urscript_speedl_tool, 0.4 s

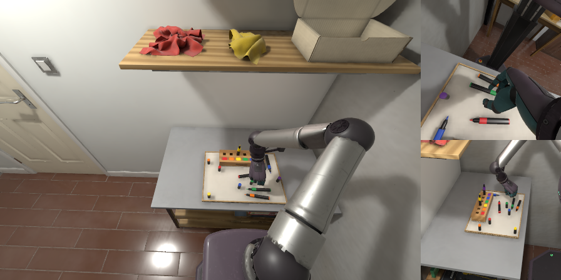R 262 777 407, 27 95 14, -14 18 -97, 15, tips 15 26 125, 15 67 126, 6 44 74, -10 40 66, -21 39 59. Base. Camera 868, 0 76 65, 100 0 0

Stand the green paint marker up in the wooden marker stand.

speedl(in_tool([-0.005, 0.041, 0.030, -0.46, 0.13, -0.33]), a=5)
rq_move(216)
set_thumb([0.000, 0.000, 0.000])
set_index([0.000, 0.000, 0.000])
set_middle([0.000, 0.000, 0.000])
set_ring([0.000, 0.000, 0.000])
set_little([0.000, 0.000, 0.000])
set_base([0.000, 0.000, 0.000])
